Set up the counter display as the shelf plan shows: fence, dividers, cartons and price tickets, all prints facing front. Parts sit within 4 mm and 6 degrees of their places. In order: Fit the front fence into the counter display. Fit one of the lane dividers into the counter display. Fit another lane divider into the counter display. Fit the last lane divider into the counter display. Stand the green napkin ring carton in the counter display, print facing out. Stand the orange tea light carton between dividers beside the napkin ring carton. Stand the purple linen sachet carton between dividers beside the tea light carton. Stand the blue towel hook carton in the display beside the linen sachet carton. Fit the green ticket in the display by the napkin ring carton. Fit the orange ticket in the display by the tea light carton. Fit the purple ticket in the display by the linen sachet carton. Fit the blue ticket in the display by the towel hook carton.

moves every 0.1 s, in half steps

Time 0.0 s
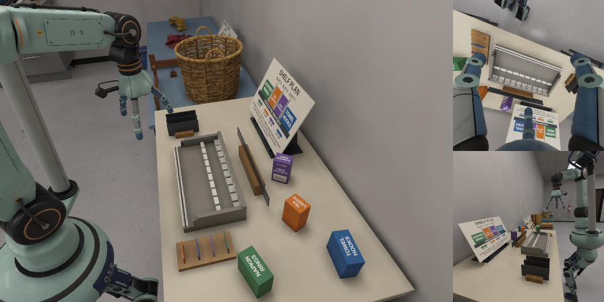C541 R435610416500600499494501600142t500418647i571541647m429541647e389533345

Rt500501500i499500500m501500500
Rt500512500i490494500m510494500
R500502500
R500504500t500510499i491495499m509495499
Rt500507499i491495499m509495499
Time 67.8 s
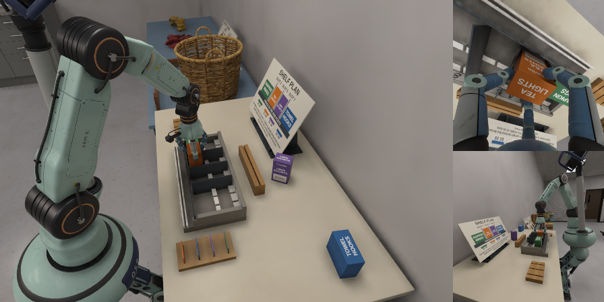C541 R463668442500600501477499597053t500465646i531518646m470517647e432546385

R498522499
R498514499
R500506500
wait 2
R500504500t500505499i490497498m510496498
Rt500499500i499500500m501500500
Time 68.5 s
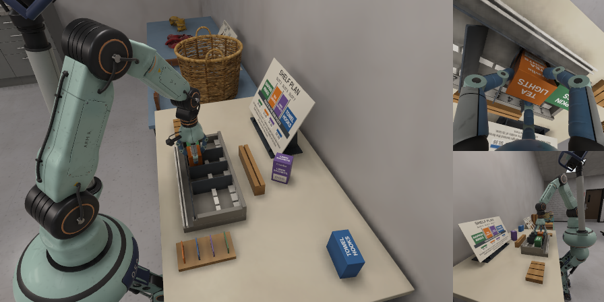C541 R463670442500600501477499597054t500465646i531518646m470518647e433547387

Rt500498500i502501500m498501500
Rt500496500i503502500m497502500
Rt500496500i503502500m497502500
Rt500498500
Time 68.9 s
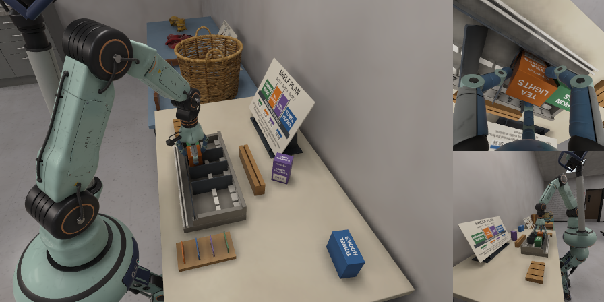C541 R463671442500600501477499597062t500461646i534520646m467520647e433547387

R500498500t500495500i505503500m494503500
R500486500t500493501i506503500m493504500
R500470500
R503446500t500496500
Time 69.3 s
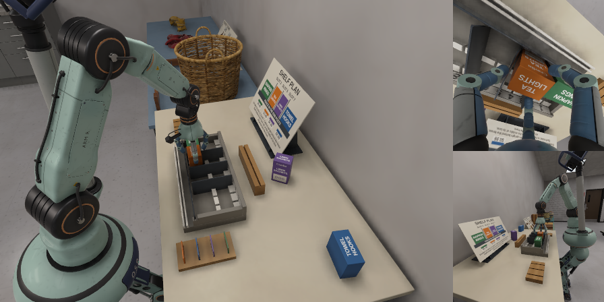C541 R463666442500600501477499597075t500455647i540523646m461523647e432546386

R511428499t500498500
R535436498500494500500
R562456498500488500500
R592480497498478499500
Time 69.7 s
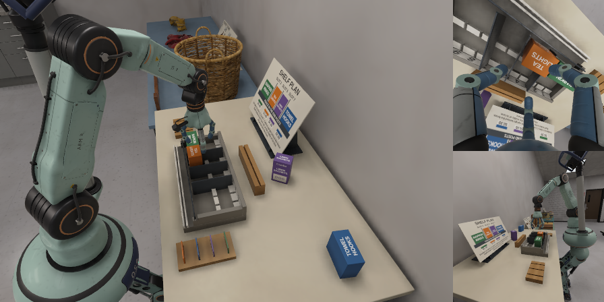C541 R471654441500600501473499596077t500453647i540523646m460523647e431544381

R609496495498470499500
R617502494497462497500
R621502493498456496500
R623504494500452494500
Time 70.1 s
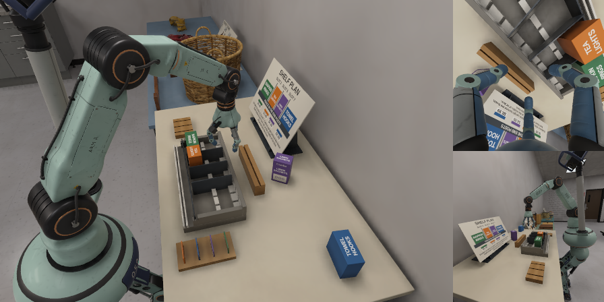C541 R499654440500600500444500583077t500453647i540523646m460523647e443551385

R620504494500452494500
R623504494500452494500
R622502495501452496500
R623502494501456496500
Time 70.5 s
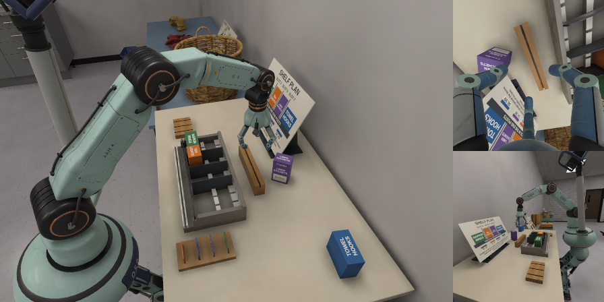C541 R525654439502600501418501558077t500453647i540523646m460523647e456563388

R617506494500462494500
R606514495500470494500
R589526497500478497500
R558542499
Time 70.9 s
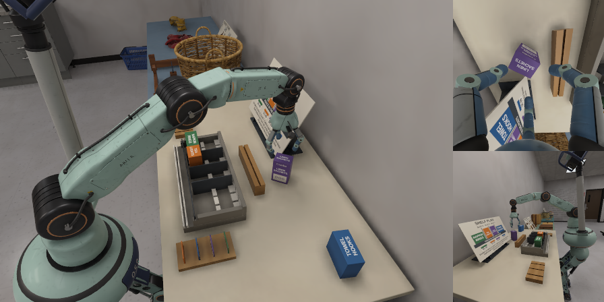C541 R546658438503600501409502540077t500453647i540523646m460523647e470582392

R528552500
R510540501
R503524500
R500512500501500498500
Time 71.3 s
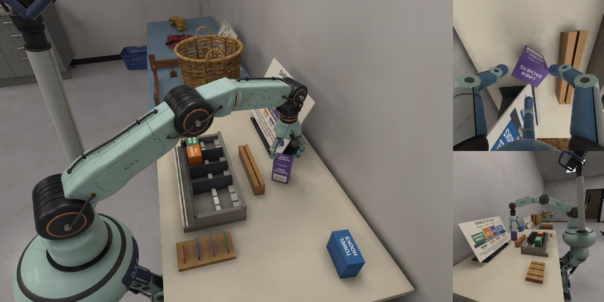C541 R548666438503600502409502540077t500453647i540523646m460523647e473589393

R500506500
hold
hold
hold
R499510502
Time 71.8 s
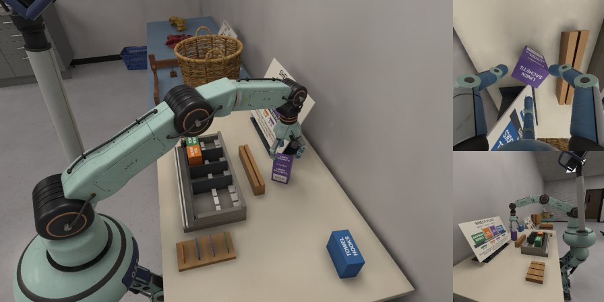C541 R548666438503600502408502540077t500453647i540523646m460523647e473588392

R499524502500498500500
R500538500
R498544499t500505500i496498500m504497500
R498540499
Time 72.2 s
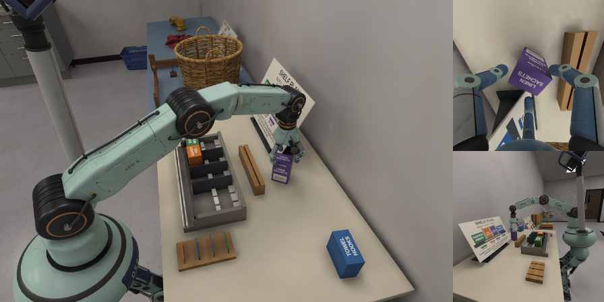C541 R548673438503600502408502539076t500454647i540523646m460523647e474590393

R500530500t500505500i496498500m504497500
R500514500t500505500i496498500m505497500
R500504500t500505500i496498500m505497500
Rt500505500i496498500m505497500
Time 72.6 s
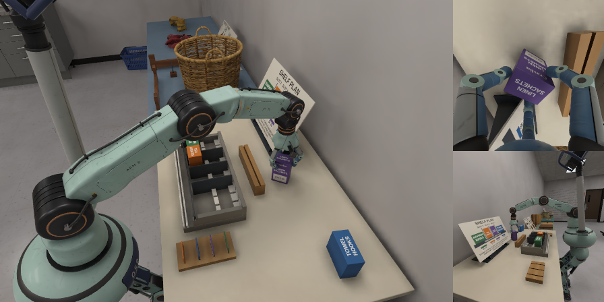C541 R548677438503600502408502539063t500461647i535520646m466519647e474592393

Rt500505500i496498500m505497500
Rt500505500i496497500m505497500
Rt500500499i499499500m501500500
Rt500505499i494496499m507496498
Rt500510497i487493496m513493495
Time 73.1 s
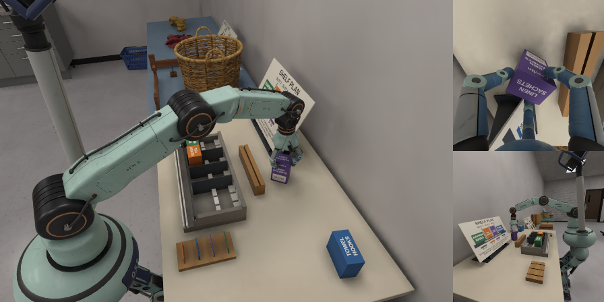C541 R548677438503600502408502539057t500464646i533518647m469518647e474592393

R500498500t500514496i482490494m518490493
R500484500
R498466499
R488436498
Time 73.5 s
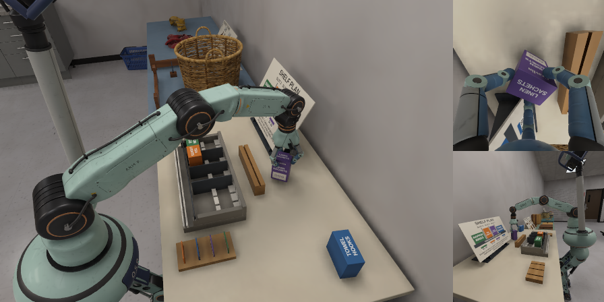C541 R548674438503600502408502539053t500466646i531517646m471517646e474590393

R473414495i484492494
R441410489500510500500
R410426482500524500500
R390444478500534500500
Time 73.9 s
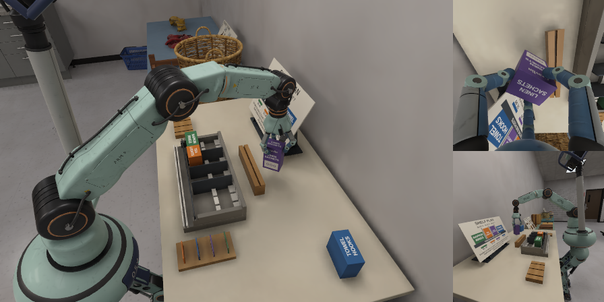C541 R536656435504600502412503547052t500466646i531517646m471516646e463570388

R382462476499542502500
R376470476500550503500
R379470476500552503500
R379470476499554504500
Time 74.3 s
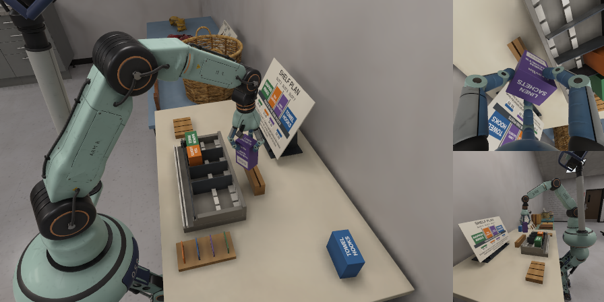C541 R510649430505600501434503575052t500466646i531517646m470516646e445550380

R379472476499552504500
R376472476499550502500
R380472477499546502500
R389478480500538503500
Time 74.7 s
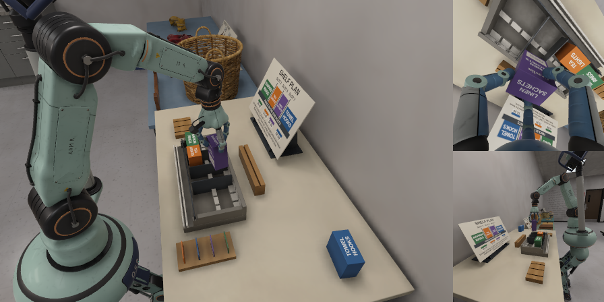C541 R483643425506600499466503594052t500466646i531517646m470516646e428539370

R405492482500526503500
R435520487500514503500
R465544494
R486542498497502503500
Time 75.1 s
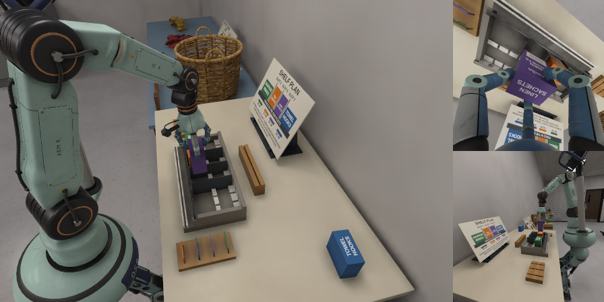C541 R469646422505600498478503597052t500466646i531517646m470516646e422536365

R494528500i484493495
R498514499
R500506500
hold
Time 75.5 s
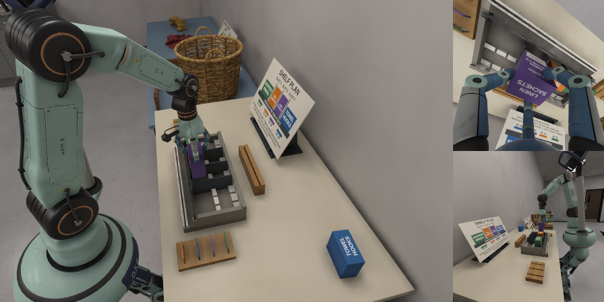C541 R468650422504600497478503597052t500466646i530518646m470516646e423537367

hold
R500500500
hold
R500502500
R499510502502498501500
R497522503
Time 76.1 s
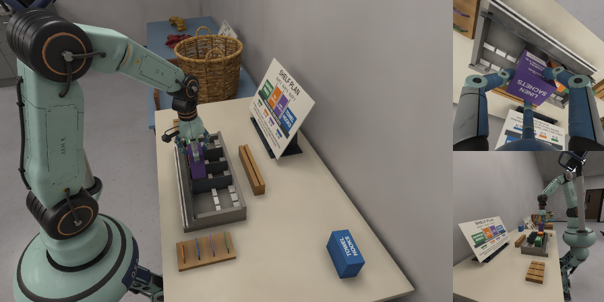C541 R468651422504600498477503597052t500466646i530518646m470516646e424537367

R497538503
R499552502500498500500
R500558500
R500554500
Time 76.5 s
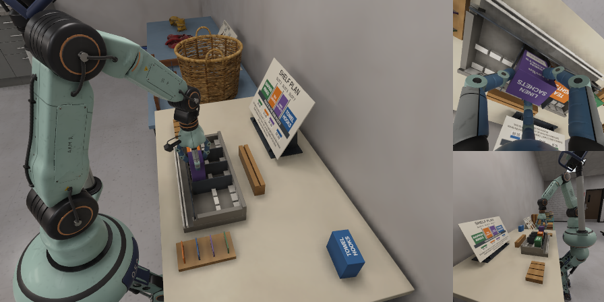C541 R468662422503600498476503597052t500466646i530518646m470516646e428540372

R500544500
R500532500
R501520498
R501514498
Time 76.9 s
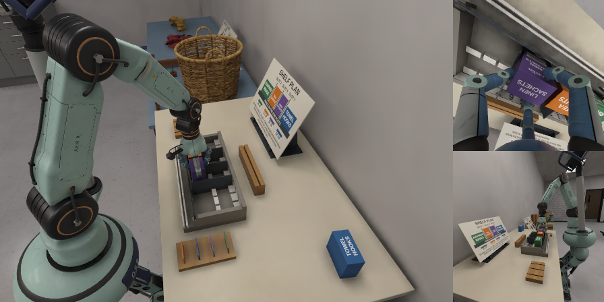C541 R468669422503600498476503597052t500466646i530518646m470516646e432542376

Ri483493495m517492494
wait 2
R500502500t500509498i487494496m513494496
R500504500t500503499i496498499m505498499
Rt500499500i501500500m499500500
Rt500497500i503501500m497501500
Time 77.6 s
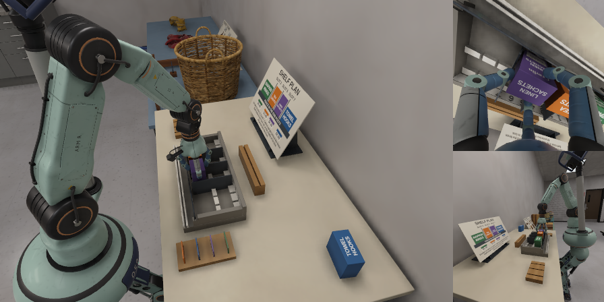C541 R468670422503600498476503597055t500466646i531518646m469517646e432543377

Rt500495500i504502500m496502500
hold
Ri501501500m498502500
R500494500t500492500i506504500m493505500
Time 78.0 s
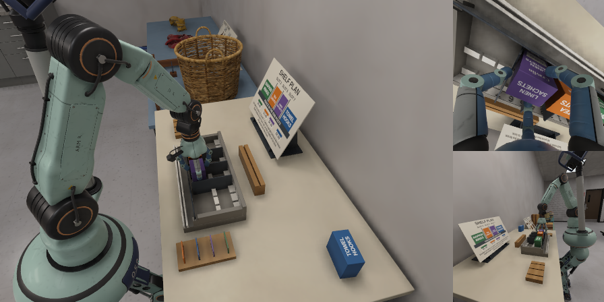C541 R468671422503600498476503597062t500461646i535520646m466519646e432543377

R500480500
R500458500
R504434498
R516428490500506500500
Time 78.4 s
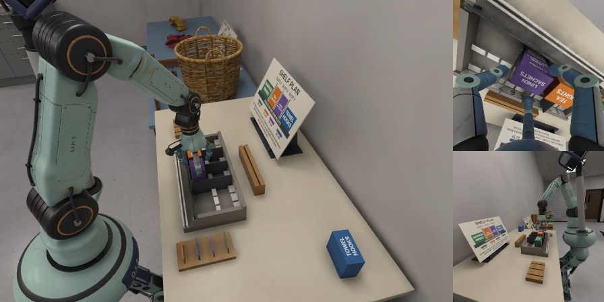C541 R468662422504600498476503597076t500454646i540523646m460523646e428540372

R538446477499514502500
R562468464500528503500
R585490452500548503500
R596504445499564504500
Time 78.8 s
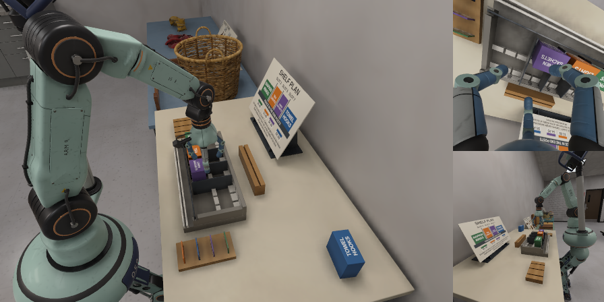C541 R480654415502600498498502600077t500454646i540523646m459523646e429539368

R600508440499576504500
R597508444500580503500
R595506444502584501500
R586506447502582501500t500499501
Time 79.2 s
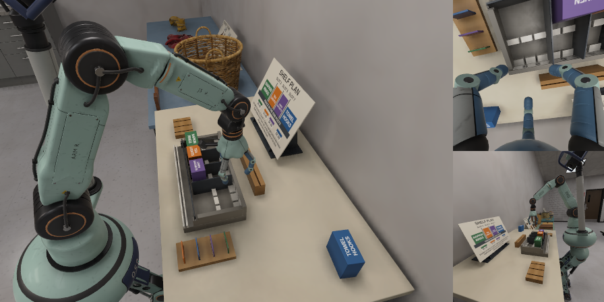C541 R501655402497600499554502584077t500454646i540523646m459523646e441544368

R584506450503582503500
R580506452504582501500
R578506454503580500500
R578506451503582500500
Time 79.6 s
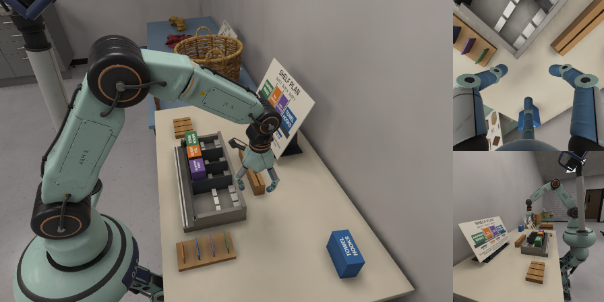C541 R519656392496600504593502536078t500453647i540523646m459523646e451550365

R577506452504582498500
R576506454505582497500
R578506454504584495500
R580504452504584495500
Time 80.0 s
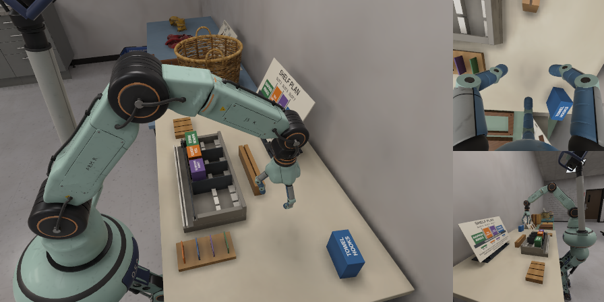C541 R536658382501600508597501475078t500453647i540523646m459523646e460556361

R581506451504582495500
R584506450502580494500
R588506449502582494500
R595506444502582494500
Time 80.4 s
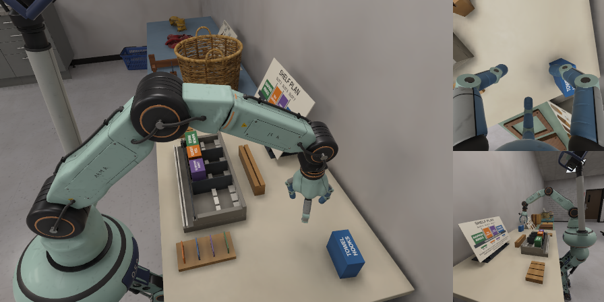C541 R555659371508599507563500422078t500453647i540523646m459523646e469565358

R597508444500576494500
R596512445500566494500
R584520453500550494500
R563532462498534496500
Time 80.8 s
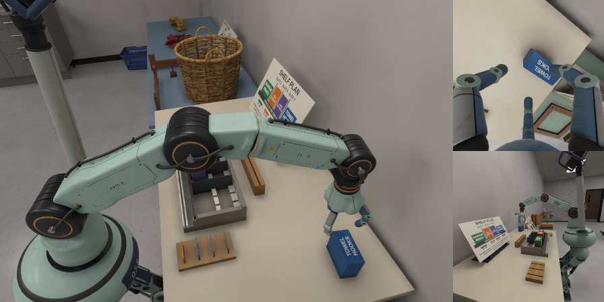C541 R575661359513599502518499402078t500453647i540523646m459523646e482583354

R539548478498516496500
R518548491
R507534498
R500518500
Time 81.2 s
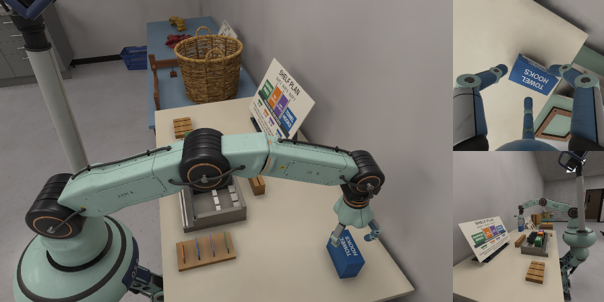C541 R581671355515599500511498401078t500453647i540523646m459523646e486593353

R500508500
R500504500
hold
hold
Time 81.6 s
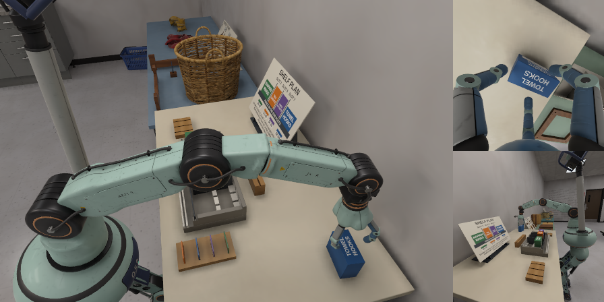C541 R581672355515599500511498401078t500453647i540523646m459523646e486593353

hold
R499510502
R497524500500498500500
R497538500
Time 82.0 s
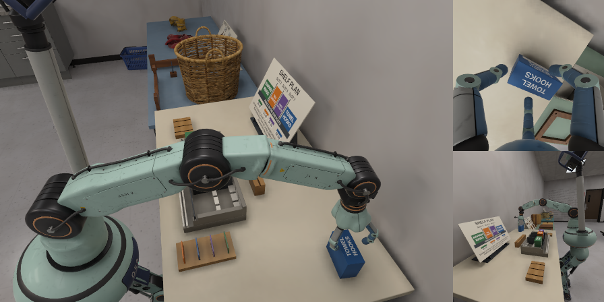C541 R580675355515599500512498401078t500453647i540523646m459523646e486594354

R498544499500498500500t500505500i496497501m504498501
R498538499m504498501
R500528500t500505500i496497500m504498500
R500514500t500505500i495498500m505497500
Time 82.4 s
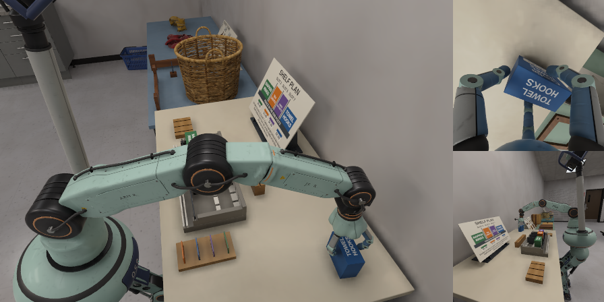C541 R580683355515599500513498401068t500458647i536521647m463521647e487597353

Rt500505500i495498500m505497500
R500500500t500505500i496498500m505497500
Rt500506500i496497500m505497500
Rt500501500i496497500m501500500
Ri496497500
